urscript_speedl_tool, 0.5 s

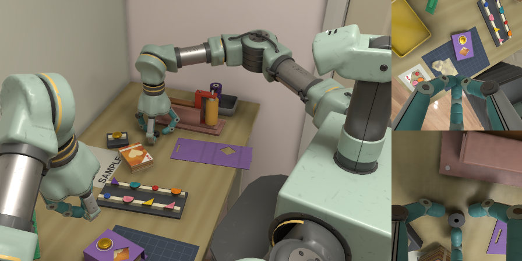R -102 741 1053, 0 100 0, 79 0 -61, 39, tips 0 -28 133, 24 14 132, -24 14 132. L -170 509 515, 7 97 25, 24 -26 93, 0, tips 0 7 146, 6 -5 147, -7 -4 147. Base. Camera 744, 1 56 83, 100 -2 0

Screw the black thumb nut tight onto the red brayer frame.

speedl(in_tool([-0.001, 0.000, 0.002, 0.00, 0.00, 0.00]), a=5) # right
rq_move(204) # right
set_thumb([0.000, 0.014, 0.000]) # right
set_index([-0.009, -0.004, 0.000]) # right
set_middle([0.009, -0.004, 0.000]) # right
speedl(in_tool([0.000, 0.000, 0.000, 0.00, 0.00, 0.00]), a=5) # left
rq_move(255) # left
set_thumb([0.000, 0.000, 0.000]) # left
set_index([0.000, 0.000, 0.000]) # left
set_middle([0.000, 0.000, 0.000]) # left
set_base([0.000, 0.000, 0.000])
